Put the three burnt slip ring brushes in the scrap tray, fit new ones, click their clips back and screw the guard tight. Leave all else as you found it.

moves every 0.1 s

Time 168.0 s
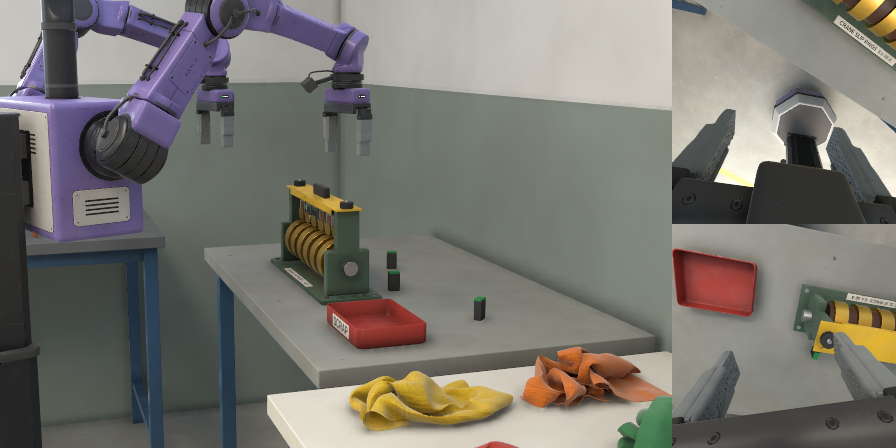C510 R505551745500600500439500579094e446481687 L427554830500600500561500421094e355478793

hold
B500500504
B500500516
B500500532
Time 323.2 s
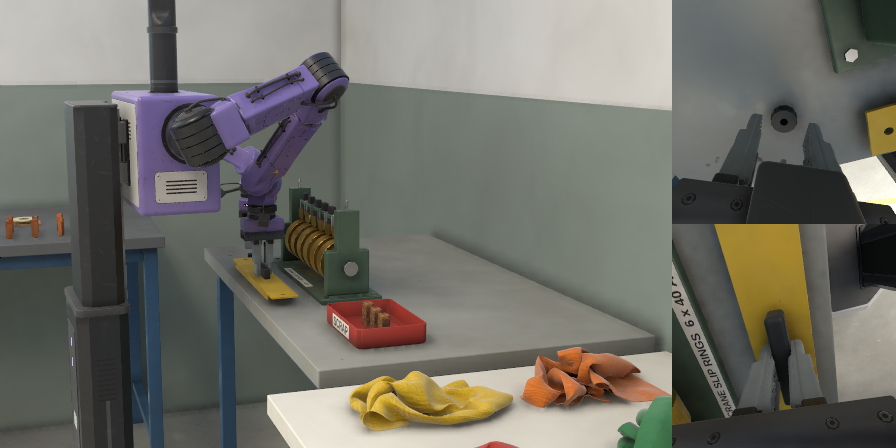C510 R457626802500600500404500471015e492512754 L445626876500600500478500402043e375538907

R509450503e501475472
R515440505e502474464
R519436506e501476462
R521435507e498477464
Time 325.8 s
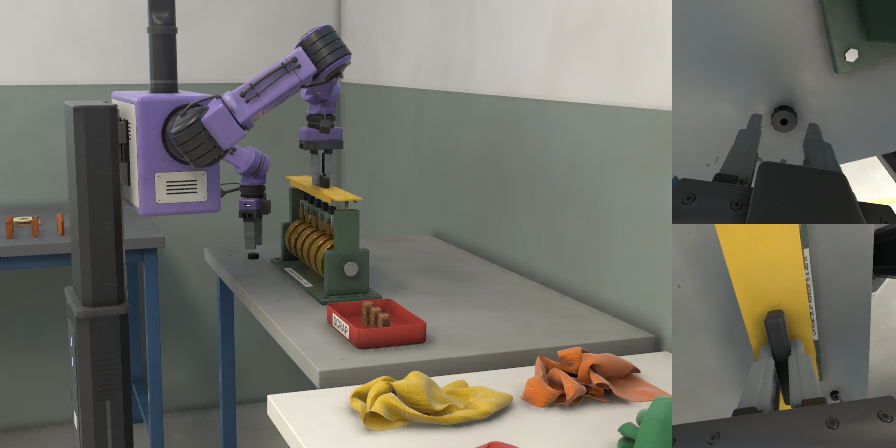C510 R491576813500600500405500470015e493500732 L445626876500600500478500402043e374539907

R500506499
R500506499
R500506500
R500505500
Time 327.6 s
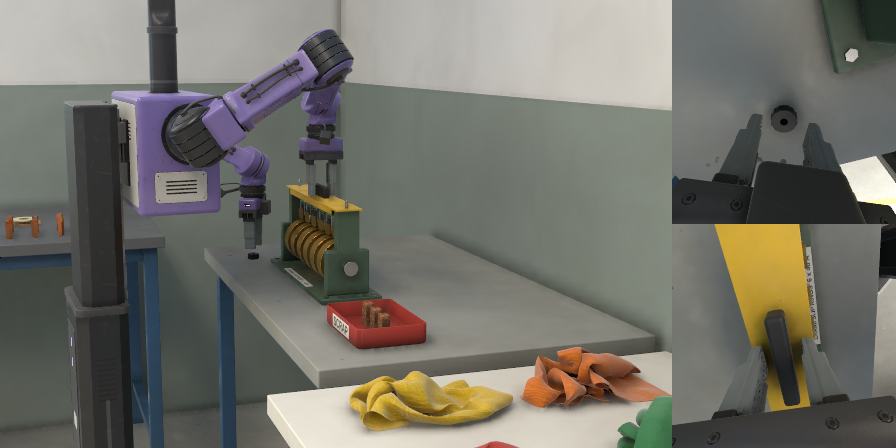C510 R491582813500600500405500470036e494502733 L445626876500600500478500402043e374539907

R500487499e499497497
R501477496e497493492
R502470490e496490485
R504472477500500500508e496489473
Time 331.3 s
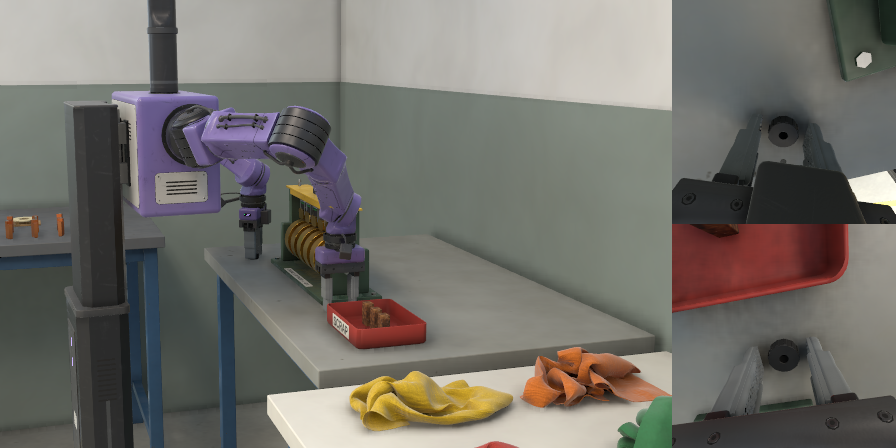C510 R501633739500600500405500470044e483536668 L445633875500600500478500402043e379537908

L500502500
hold
R500500500500500500473 L500500500500499500473
hold
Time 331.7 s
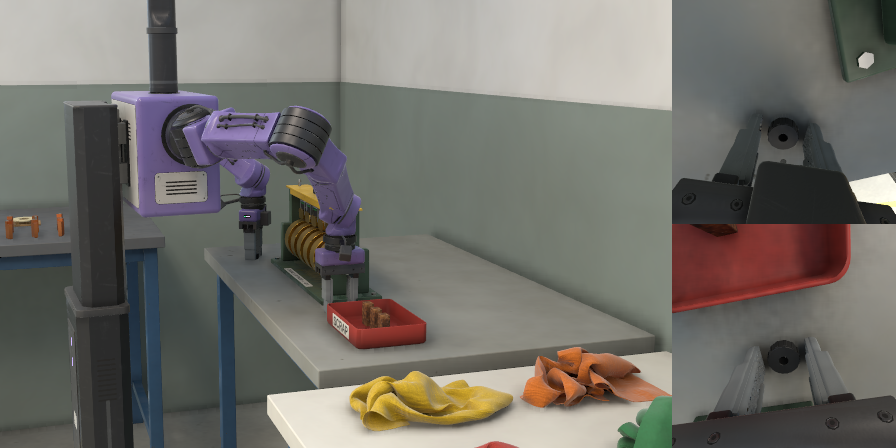C510 R501633739500600500405500470027e483536669 L445633875500600500478500402042e380537908

hold
hold
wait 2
R500492500 L500492500
R500482500500499500500 L500482500500499500500
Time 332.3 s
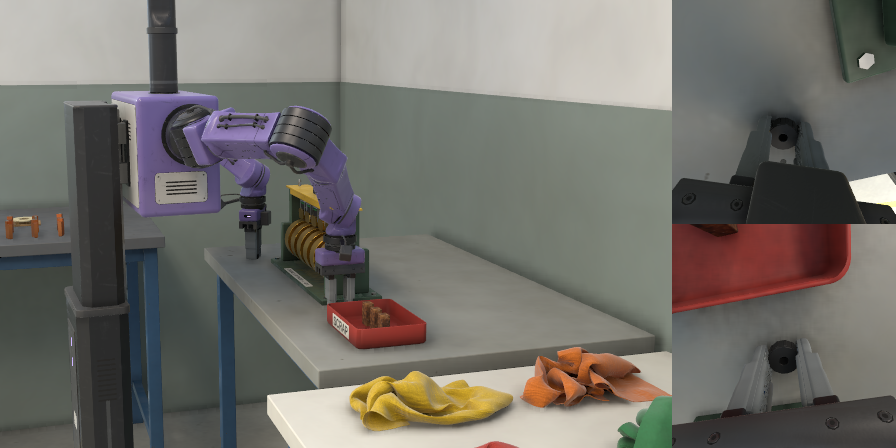C510 R501633739500600500405500470027e483536668 L445633876500600500479500402027e379537908

R500466501500496500500 L502465499500494500500
R500453503500492500500 L505452496500486500500
R500442505500486500500 L510442494500475500500
R501437507500481500500 L514438492500466500500
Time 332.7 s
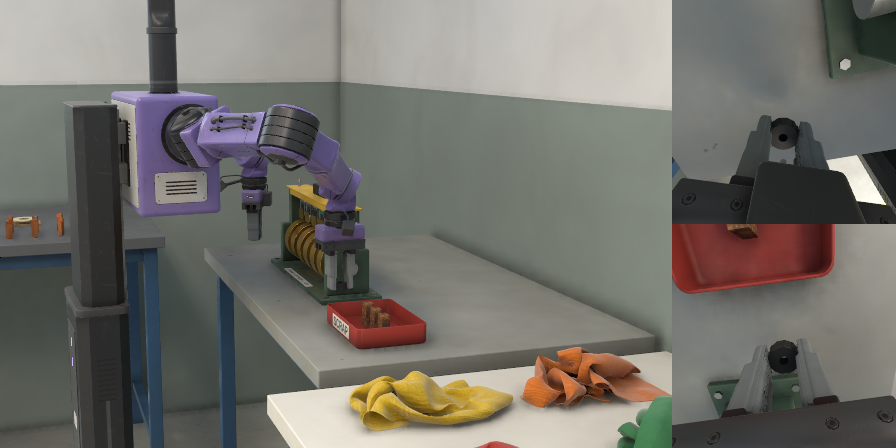C510 R501621739500600500407500464027e478534664 L446620875500600500489500401027e373538907

R501436508500474500500 L517437491500459501500
R502436511499467500500e499487501 L518436491500456501500e516472501
R502436514499458500500 L519436490499454501500e518466499
R502438517499450500500 L519437490499453500500
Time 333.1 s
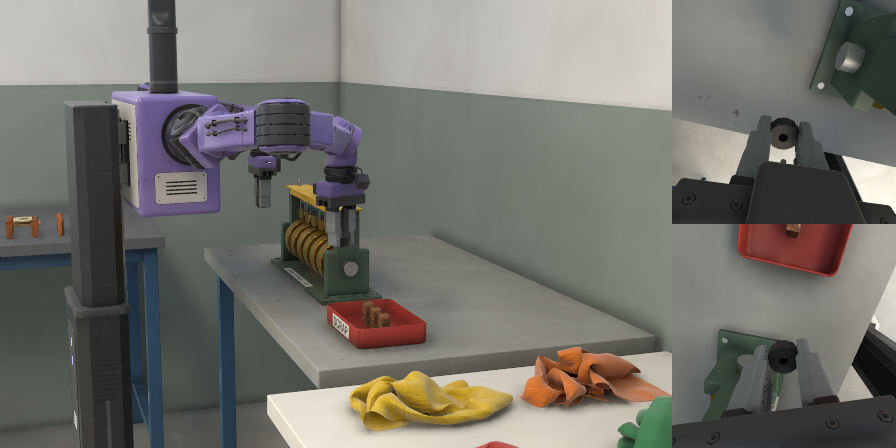C510 R502595743501600500428501431027e477529664 L453595871500600500543500410027e378530907

R502443519500445501500 L520442489500450500500
R502451520500442501500 L522449489500446500500
R502462520500441501500 L524462487500442500500e523453486
R502474520500441500500 L525474487500441500500e524458484
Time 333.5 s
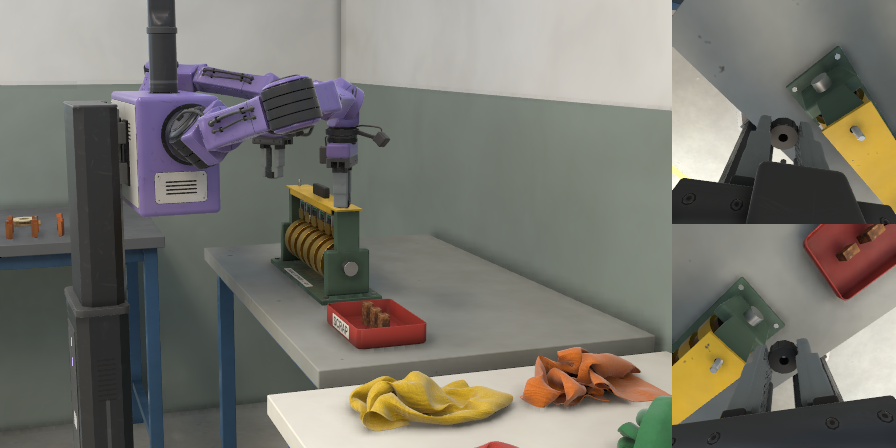C510 R503579749500600500479500402027e480521669 L459578868500600500584500446027e385513903

R502484520500441500500 L524485487500440500500e525461482
R502490520501442500500 L524491487500441499500e524463479
R502494519501444500500 L523494488500443499500e523466477
R502496518501446500500 L522496488500445499500e522462470
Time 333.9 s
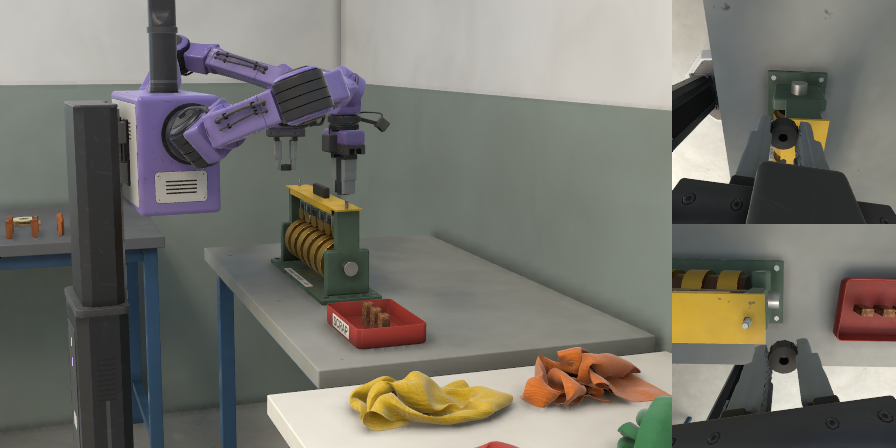C510 R504572757500600500556500417027e485518675 L469572863499600500597500524027e394499896

R502497518500445500500 L521499487500448500500e524445447
R502497519500444500500 L520503488500449500500e528434422
R502501518500443500500 L516508493500460499500e525447425
R503505517501445500500 L511512497501475498500e519472451
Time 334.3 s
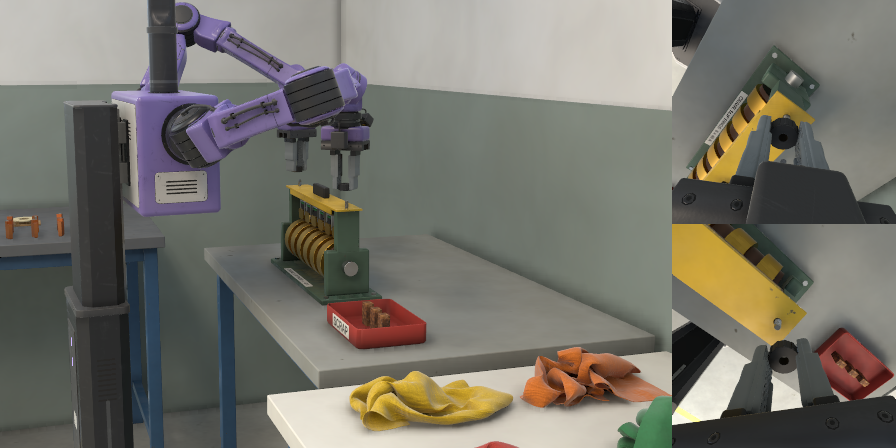C510 R504572763500600500596500471027e490518681 L475573858499600500566501575027e403479873

R502511514501457500500 L505511500500489498500e511491479
R500514511500473500500
R500512506500488500500 L499503502
hold
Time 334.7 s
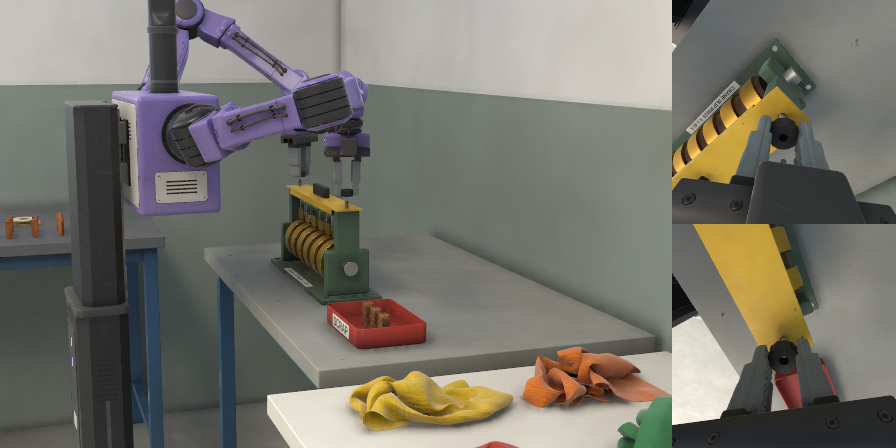C510 R505576768500600500599500511027e493522684 L477576859501600500558500582027e406477868

R500502499
hold
R499500500500500500500
hold
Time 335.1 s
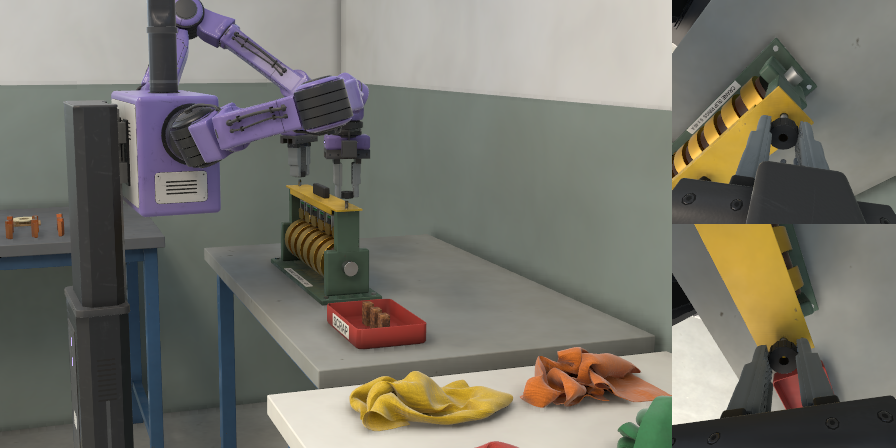C510 R505576767500600500599500512027e493522684 L477576858501600500558500581027e406477868

hold
R500500500 L500500500
R500502499 L500501499
R501503499 L500503499e504498493
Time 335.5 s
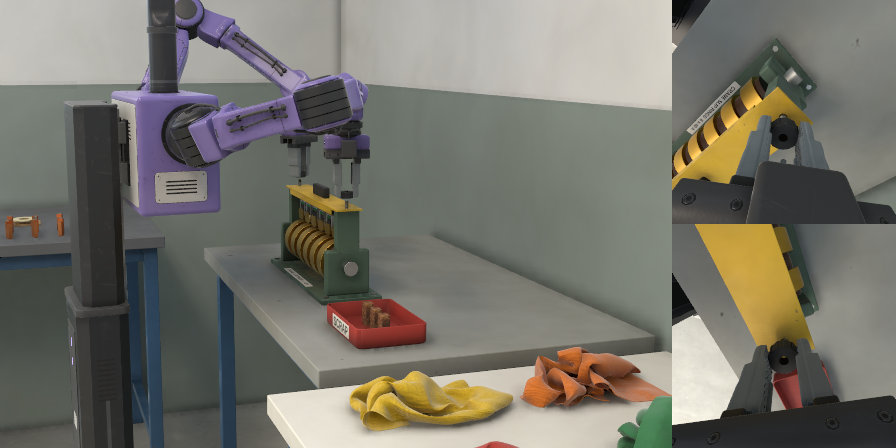C510 R505576767500600500599500512027e493522684 L477576858501600500558500581027e406477868

R500505500 L500505500e505497490
R500505500 L500506501e506497489
R500506500 L500506500e506498491
R500506500 L500506500e506498492
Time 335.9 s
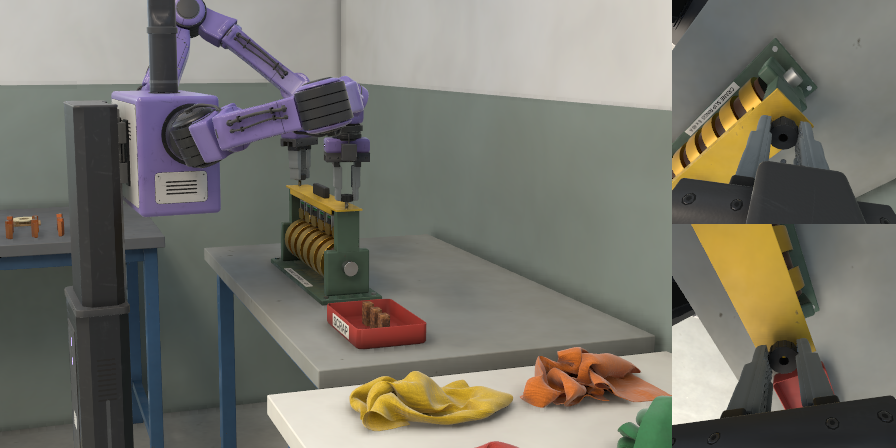C510 R505578767500600500599500512027e493523684 L477578858500600500558500581027e407476865

R500506500 L500506500e506498492
R500506500 L500506500e506498492
R500505500 L500505500e505498492
R500504500 L500504500e505499493
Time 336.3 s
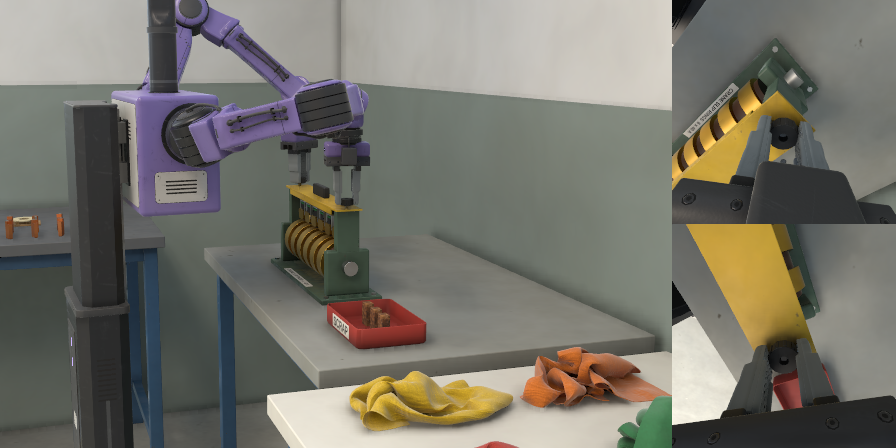C510 R505580767500600500599500512027e494524684 L477580858500600500558500581027e409475862

hold
R500501500
hold
hold
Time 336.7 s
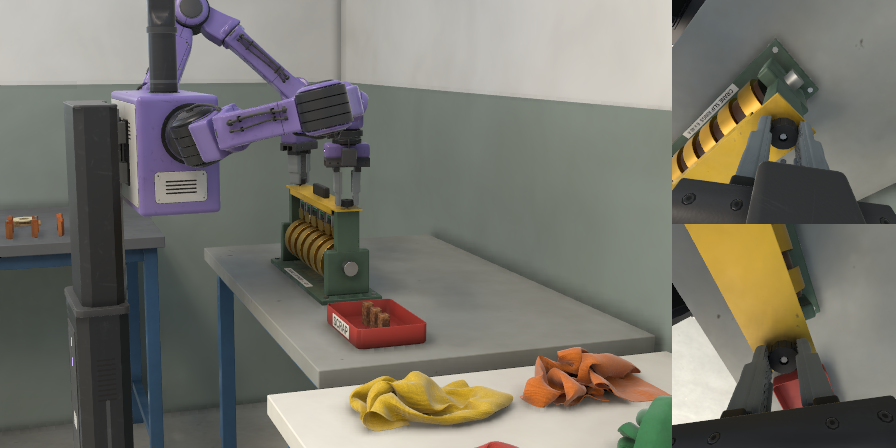C510 R505581767500600500599500512027e494524684 L477581858500600500558500581027e410475861

R500501500500518500500e500500500 L500501500500518500500e501501500
R500501500500536500500 L500501500500537500500
R500501500500554500500 L500501500500554500500e495511527
R500501500500562500500 L500501500500562500500e493518540
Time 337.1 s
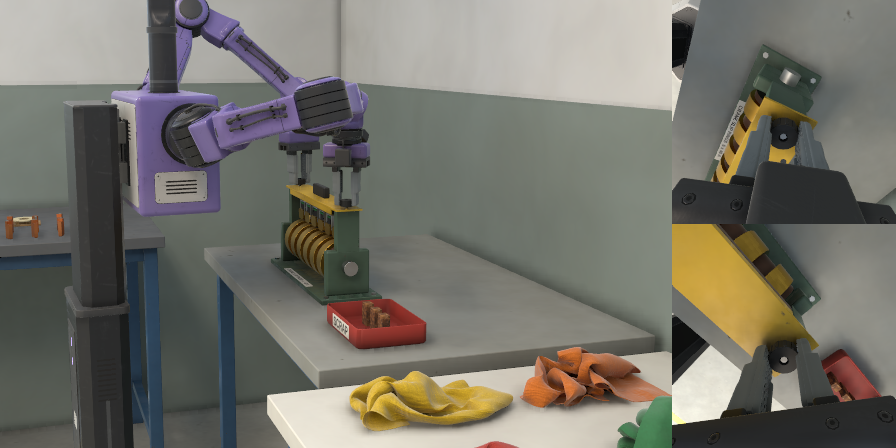C510 R505581767500600500597500477027e493522684 L477581858500600500583500556027e409476864

R500501500500567500500 L500501500500566500500
R500501500500568500500 L500501500500568500500e493524541
R500501500500568500500 L500501500500568500500
R500501500500567500500e496486502 L500501500500568500500e495527536
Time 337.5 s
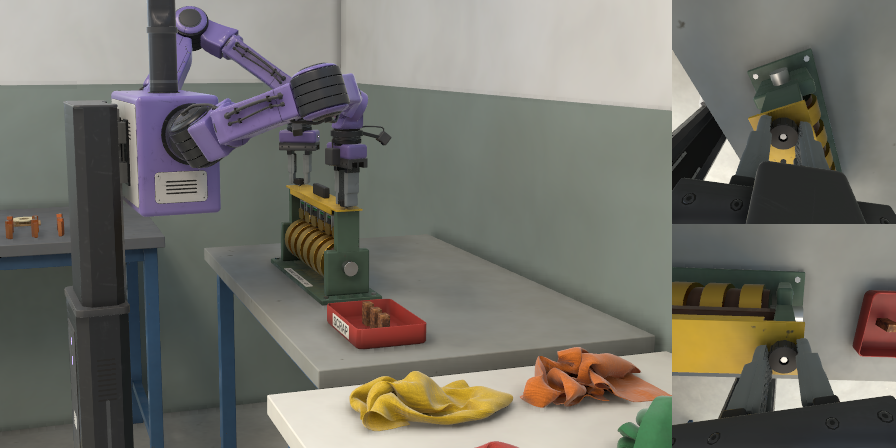C510 R505581767500600500541500409027e492517685 L477581858500600500595500469027e407484878

R500501500500567500500 L500501500500568500500
R500501500500567500500 L500501500500568500500e497529530
R500501500500568500500 L499501500500568500500
R500501500500568500500e494483505 L499501500500568500500
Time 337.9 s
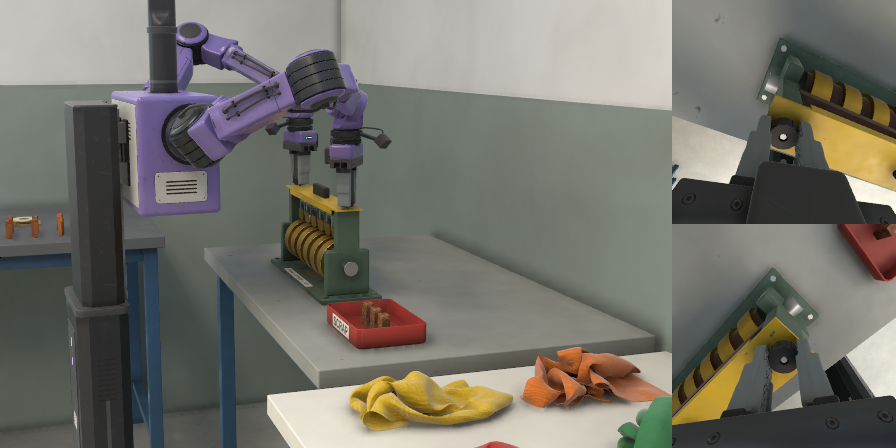C510 R505581767500600500470500404027e490511686 L477581858500600500550500414027e406493889

R500501500500568500500 L499501500500568500500
R500501500500568500500 L499501500500567500500
R500501500500568500500e491480508 L499501500500567500500
R500501500500567500500 L499501500500567500500
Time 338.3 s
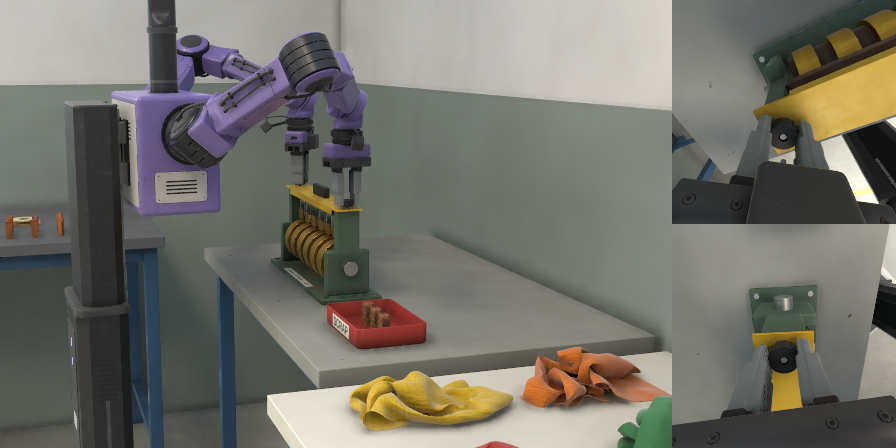C510 R505581767500600500409500457027e487504689 L477581858500600500471500404027e406501895

R500501500500567500500 L499501501500568500500
R500502500500567500500e489476512 L499501501500568500500e500522513
R500502500500568500500 L499501501500568500500
R500502500500568500500e486476515 L499501501500568500500
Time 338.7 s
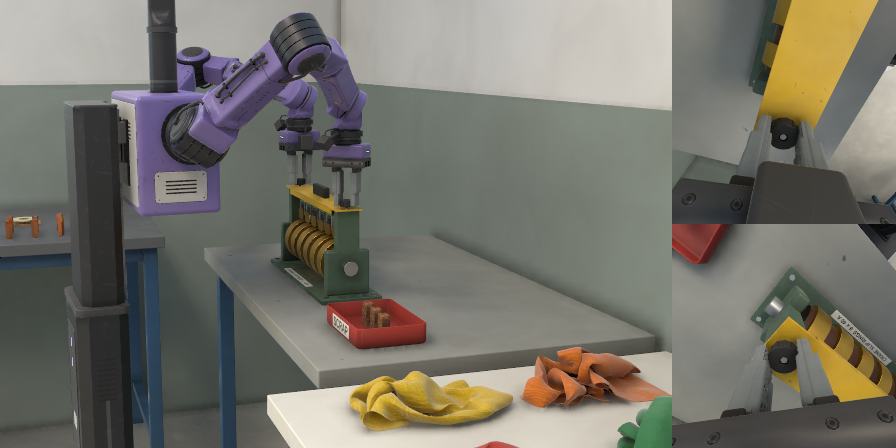C510 R505581767500600500412500547027e483495693 L477581858500600500406500466027e406508899

R500502500500568500500 L499501501500568500500
R500502500500568500500e482475519 L500501501500568500500
R500502500500568500500 L500501501500568500500
R500502500500567500500e480475524 L500501501500567500500e500519507
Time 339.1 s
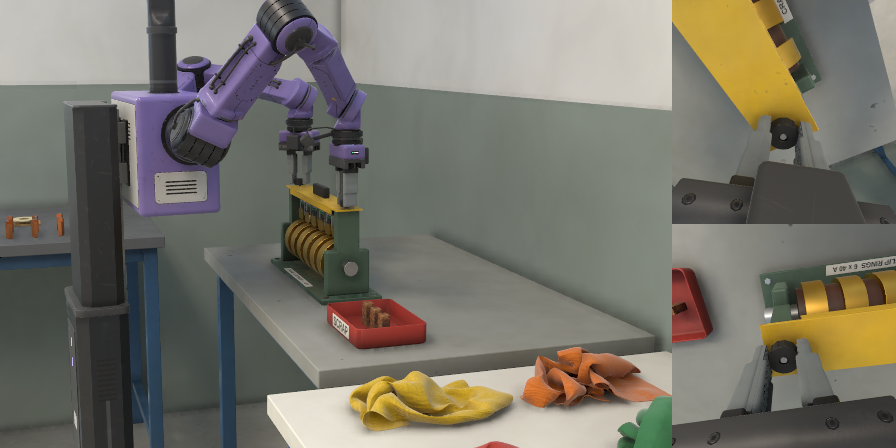C510 R505581767500600500475500597027e477486699 L477581858500600500412500547027e406514901

R500502500500567500500 L500501501500567500500
R500502500500567500500e477478528 L500501501500567500500
R500502500500568500500 L500501501500568500500
R500502500500568500500e476482532 L500501501500568500500
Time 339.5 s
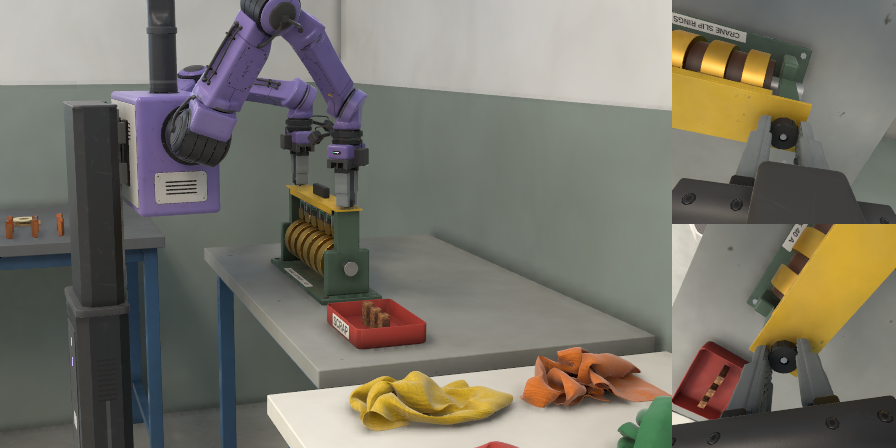C510 R505581767500600500545500589027e469478709 L477581858500600500464500593027e406520903

R500502500500568500500 L500501501500568500500
R500502500500567500500 L500501501500567500500e501517504
R500502500500562500500 L500501500500563500500
R500502500500554500500e481493528 L500501500500555500500e501517503
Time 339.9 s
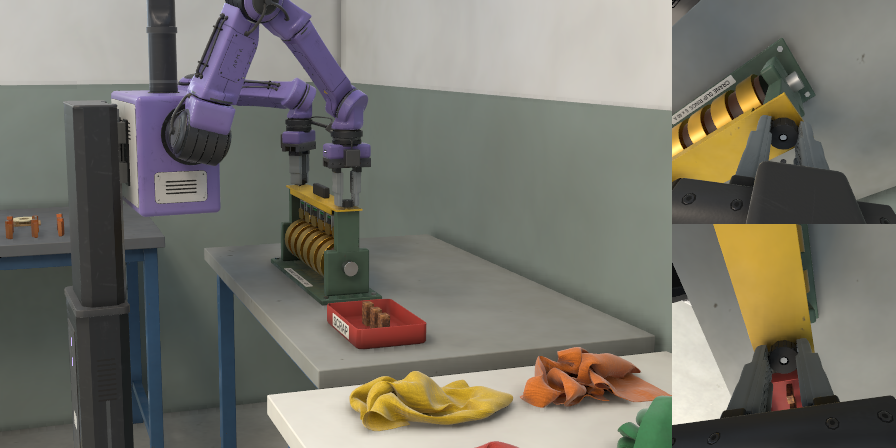C510 R505581767500600500598500520027e460472721 L477581858500600500551500586027e407525905

R500502500500536500500 L500501500500536500500
L500501500500518500500
hold
hold
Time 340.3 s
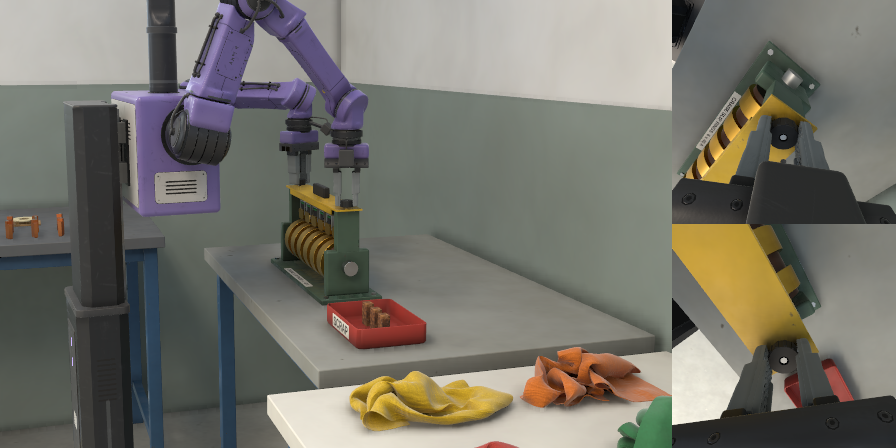C510 R505581767500600500600500497027e457471726 L477581858500600500570500571027e407528905

hold
R500501500500500500510 L500501500500499500510
R500500500500497500500 L500500500500496500500
R500500500500481500500 L500500500500482500500
R499500500500463500500 L500499500500464500500
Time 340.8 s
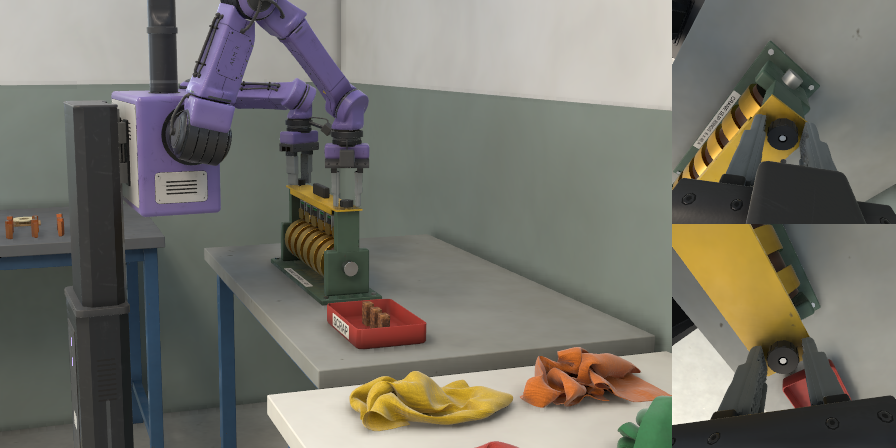C510 R505581767500600500600500503037e457472725 L477581858500600500565500576037e407528905

R499500500500447500500e521508473 L500499499500448500500
R499500500500438500500 L501499499500438500500
R500500500500434500500e527515466 L501500499500434500500e500489498
R500500500500433500500 L500500500500433500500
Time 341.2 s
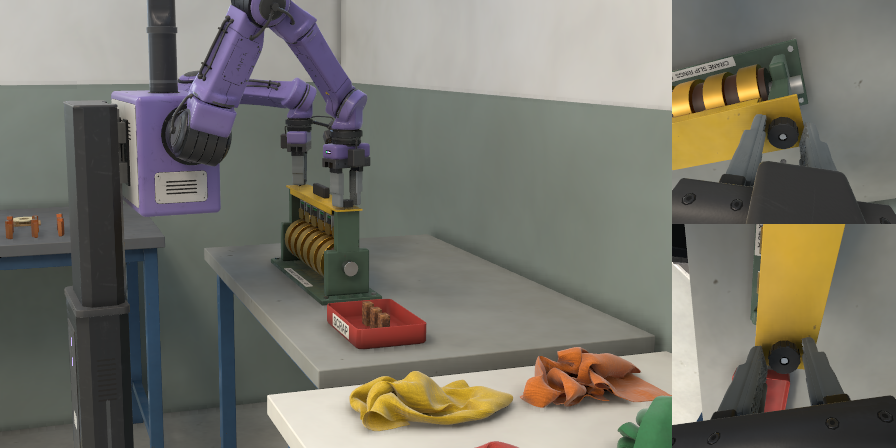C510 R505581767500600500575500567037e465475715 L477581858500600500502500600037e407523904

R500500500500433500500e527520467 L500500500500433500500
R500500500500433500500 L499500500500432500500
R500500500500433500500e525525471 L500500500500432500500e499486496
R500500500500433500500 L500500500500432500500
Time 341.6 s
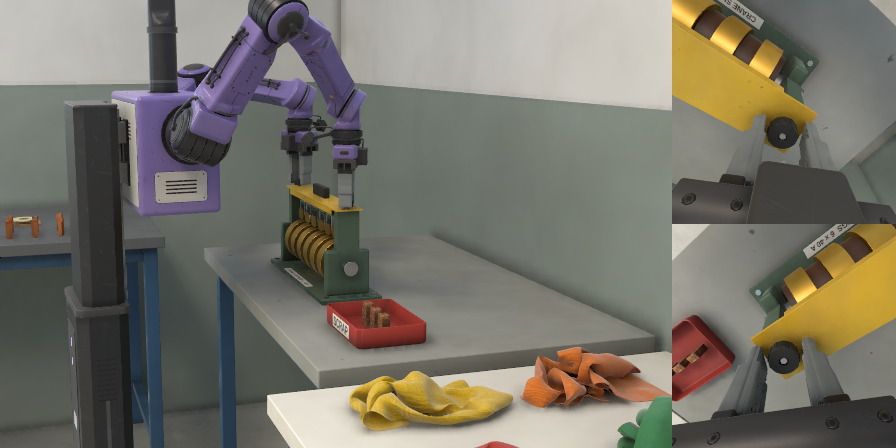C510 R505581767500600500502500600037e473482703 L477581858500600500428500569037e406518903

R500500500500433500500e523528475 L500500500500433500500
R501500500500433500500 L500499500500433500500e499485495
R500500500500433500500 L499500500500433500500
R500500500500433500500 L500500500500432501500
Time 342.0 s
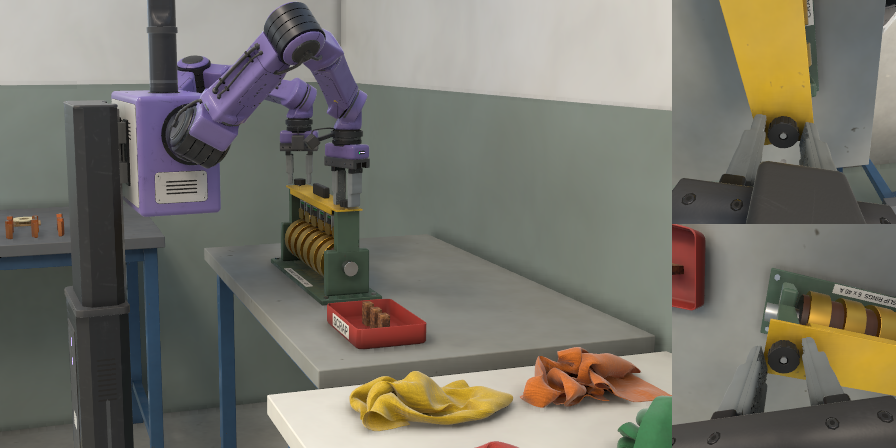C510 R505581767500600500428500569037e481492695 L477581858500600500400500494037e406513901

R500500500500433500500e515526485 L500500500500432500500e500482492
R500500500500433500500 L500500500500432500500
R500500500500433500500 L500500500500433500500
R500500500500433500500e511524489 L500500500500433500500e500480489
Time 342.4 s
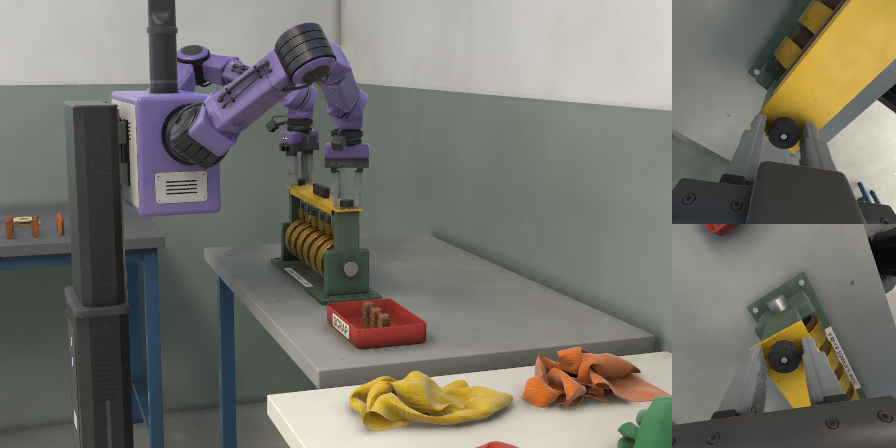C510 R505581767500600500400500494037e486500690 L477581858500600500437500422037e406506898

R500501500500432500500 L500499500500433500500
R500501500500432500500 L500499499500432500500e500480487
R500500500500433500500 L500499500500432500500
R500500500501433500500 L500500500500432500500
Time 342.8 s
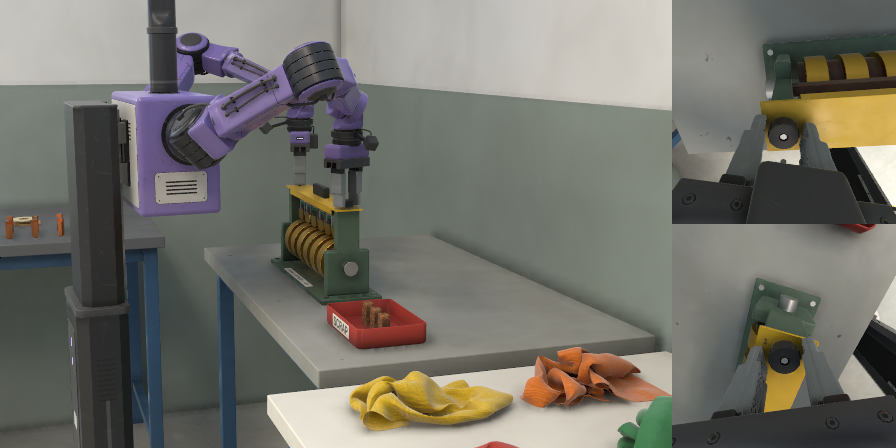C510 R505581767500600500437500422037e489508687 L477581858500600500515500401037e406499893

R499500500501433500500e507520494 L500500500500433500500e501475480
R499500500500432500500 L500500500500433500500
R500500500500432500500 L500500500500433500500e502476476
R500500500500433500500 L500500501500433500500
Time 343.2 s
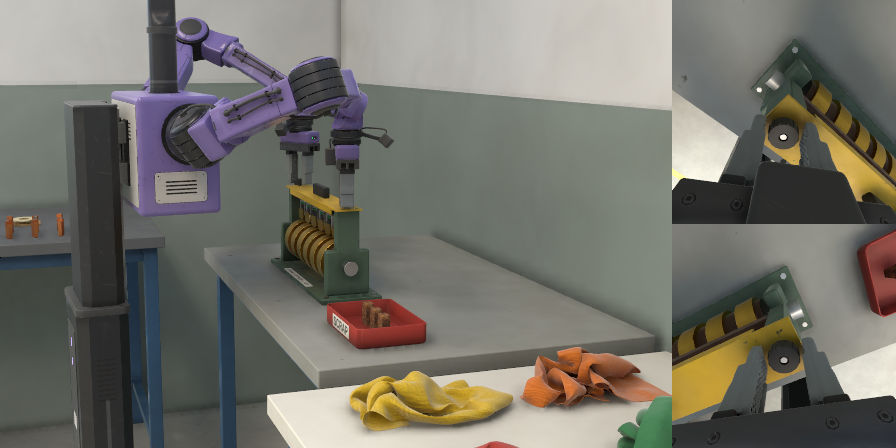C510 R505581767500600500515500401037e491515686 L477581858499600500583500444037e406489885

R500500500500433500500 L500500500500433499500e503475470
R500500500500433500500e505517497 L500499500500433499500
R500500500500432500500 L499499500500432500500
R500500500501433500500 L500499500500433500500e507480463
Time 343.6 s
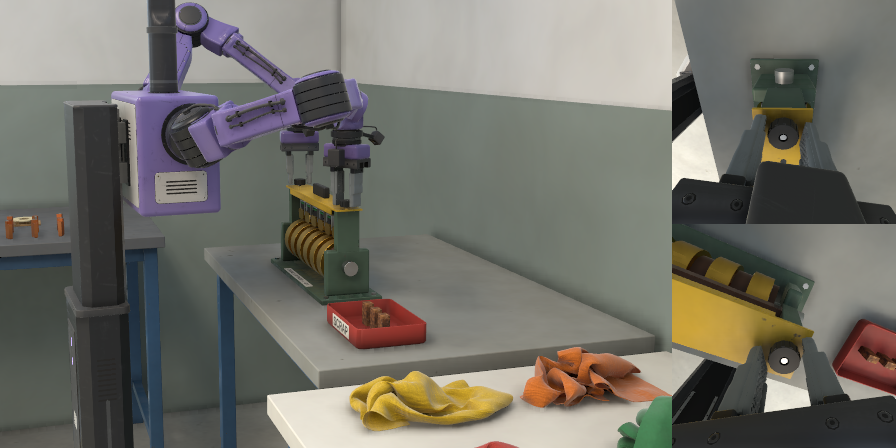C510 R505581767500600500583500444037e493520685 L477581858500600500597500523037e408481873

R500500500501438500500 L500500500500438500500
R500500499500446500500 L500500500500446500500e509484460
R500500500500464500500 L500500500500464500500
R499500500500482500500
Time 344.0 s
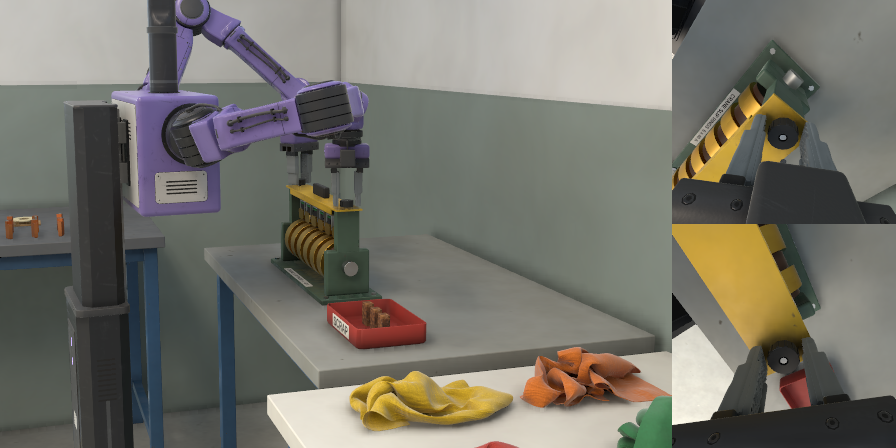C510 R505581767500600500600500507037e494524684 L477581858500600500562500579037e410475860

hold
R499500500500499500480 L499500501500500500480
hold
R500500500
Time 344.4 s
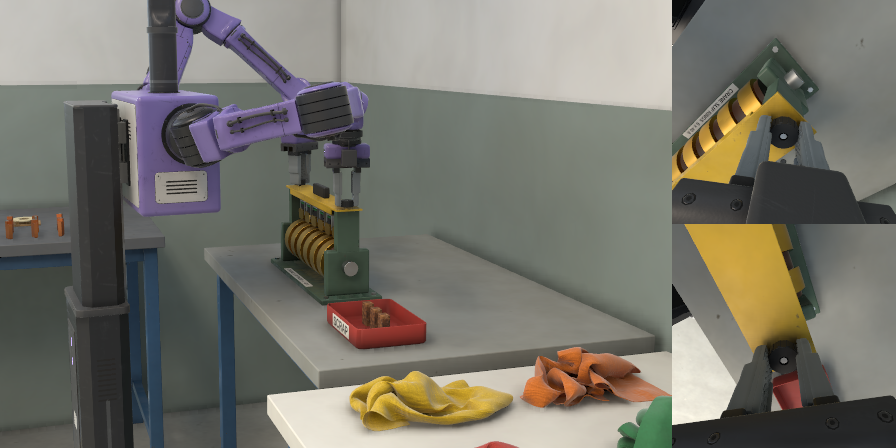C510 R505581767500600500599500512027e494524684 L477581858500600500558500581027e410475859

hold
R500500500500503500500 L499500501500503500500
R500500500500518500500 L499500501500518500500
R500500500500536500500e499495501 L499500501500536500500
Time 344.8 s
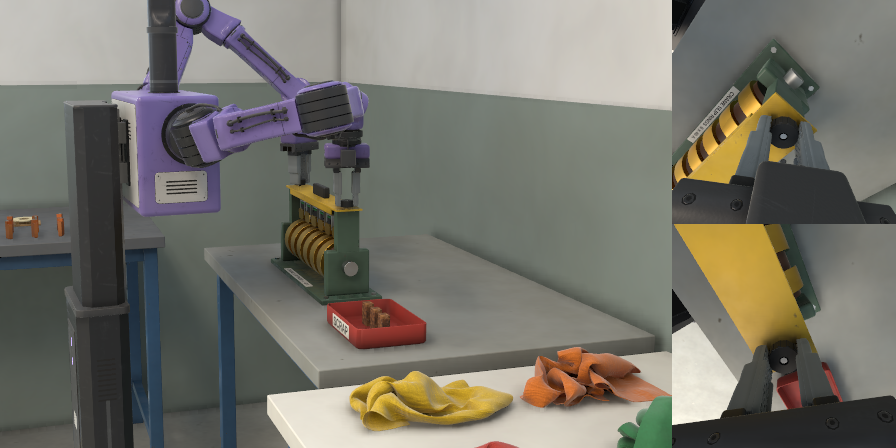C510 R505581767500600500600500501027e494524684 L477581858500600500567500575027e410475860

R500500500500553500500 L499500501500553500500
R500500500500562500500 L499500501500563500500e492516537
R500500500500567500500 L499500501500567500500
R500500500500568500500 L500500501500569500500e493523540
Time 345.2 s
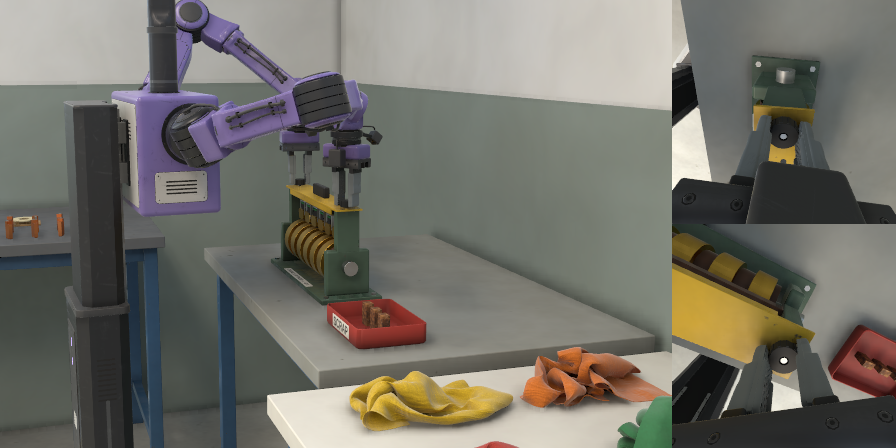C510 R505581767500600500574500433027e493520684 L477581858500600500599500510027e408479871

R500500500500568500500 L500500501500568500500
R500500500500567500500e496486503 L500500501500568500500e494527537
R500500500500567500500 L500500501500568500500
R500500500500567500500 L500500501500568500500e496529531
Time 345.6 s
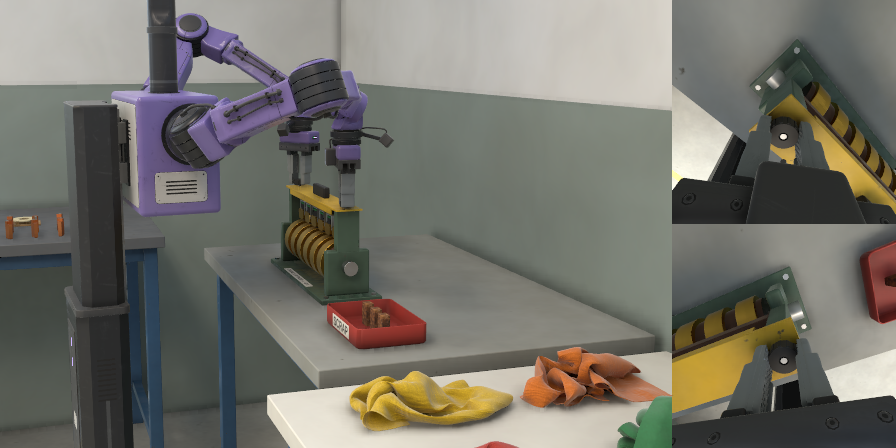C510 R505581767500600500511500401027e491515685 L477581858500600500581500441027e406488883

R500500500500568500500 L500500501500568500500
R500500500500568500500e494483505 L500500501500567500500e497528525
R500500500500568500500 L500500501500567500500
R500500500500568500500 L500500501500567500500
